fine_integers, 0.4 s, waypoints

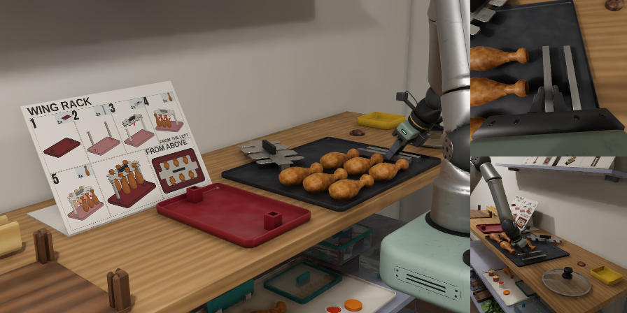R 394 -309 30, 59 0 -80, 0 -100 -1, 15. Camera -421 1143 514, 68 -68 -29, -71 -70 -3
39388,-30896,2997,-29776,77,-9810,1543

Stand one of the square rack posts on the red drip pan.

39583,-27952,10243,-29528,2162,-8198,0
